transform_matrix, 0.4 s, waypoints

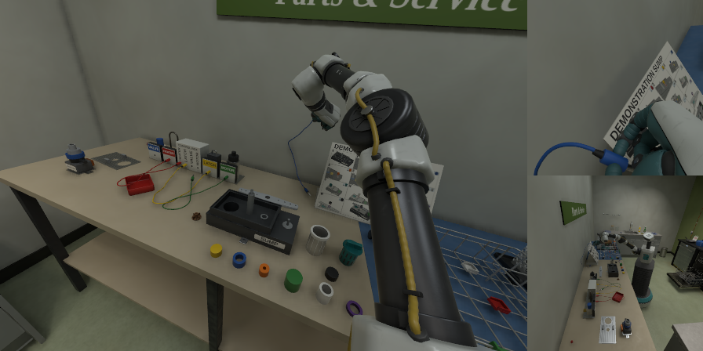R 515 -729 347, 50 -56 -66, -76 -65 -3, 0, tips 19 36 105, 19 58 107, 7 45 63, -10 43 56, -22 41 51. Base. Head -43 20. Camera 156 -69 464, 61 -64 -47, -67 -73 13
matrix: 0.414 -0.763 0.496 0.515 -0.520 -0.646 -0.559 -0.729 0.747 -0.026 -0.664 0.347; gripper: 0.000; thumb: 0.019 0.036 0.105; index: 0.019 0.058 0.107; middle: 0.007 0.045 0.063; ring: -0.010 0.043 0.056; little: -0.022 0.041 0.051
base: 0.000 0.000 0.000
head: -0.751 0.348

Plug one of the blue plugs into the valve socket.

matrix: 0.187 -0.679 0.710 0.514 -0.299 -0.728 -0.617 -0.734 0.936 -0.096 -0.339 0.462; thumb: 0.021 0.058 0.091; index: 0.024 0.035 0.091; middle: 0.007 0.044 0.063; little: -0.021 0.041 0.052
